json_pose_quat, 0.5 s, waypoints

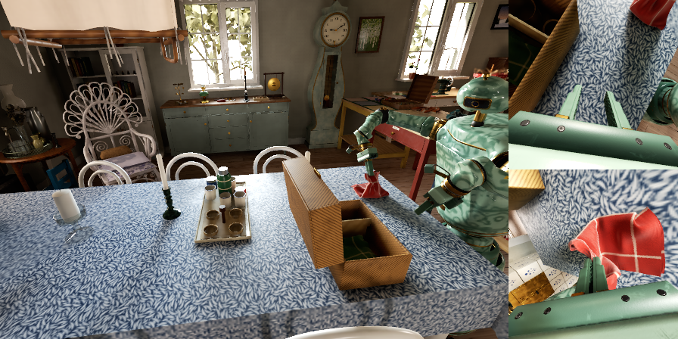R 474 -88 109, -18 57 -80, 24 -77 -60, 3. L 407 302 174, 25 -36 -90, -84 -55 -1, 40. Base. Camera 857 1073 683, 16 -88 -44, -99 -17 -3
{"right": {"position": [0.474, -0.088, 0.109], "rotation": [0.311, -0.939, -0.141, 0.047], "gripper": 0.003}, "left": {"position": [0.407, 0.302, 0.174], "rotation": [0.103, 0.856, -0.464, 0.202], "gripper": 0.040}, "base": [0.000, 0.000, 0.000]}

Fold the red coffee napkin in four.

{"right": {"position": [0.475, -0.089, 0.109], "rotation": [0.312, -0.938, -0.141, 0.047], "gripper": 0.000}, "left": {"position": [0.407, 0.303, 0.174]}}
